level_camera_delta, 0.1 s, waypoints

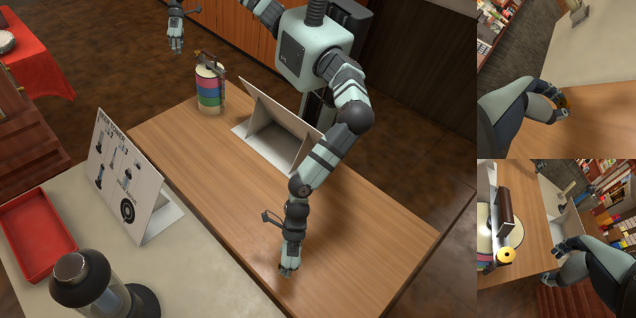R -224 697 1147, 0 100 -1, -12 -1 -99, 41, tips 13 13 105, 20 66 105, 5 66 105, -8 34 55. L 156 922 340, -2 100 0, 6 0 100, 16, tips 13 -24 105, 20 -53 106, 5 -51 105, -9 -35 47. Base. Camera 979, 2 77 63, 100 -2 0

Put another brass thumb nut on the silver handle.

R501500500500500500501t500499500i500500500m500500500r500500500 L498482502499501499486t501487495i499507497m500507497r500500500 B501500500
